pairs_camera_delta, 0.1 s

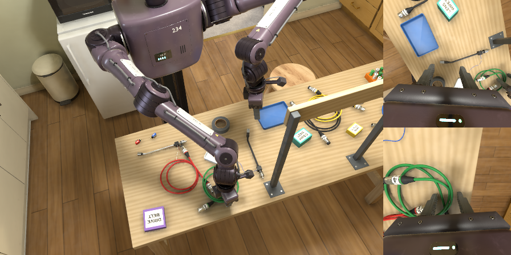R 128 265 1106, 9 57 82, 37 74 -56, 46. L 253 -68 1117, 23 58 78, -20 82 -54, 58. Base. Camera 1091, -10 -57 -82

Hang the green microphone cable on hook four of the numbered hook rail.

R: position x=-1 y=+0 z=+0 grip=+5 | L: position x=+0 y=+0 z=+0 | base forward=+0 left=+0 turn_left=+0.0
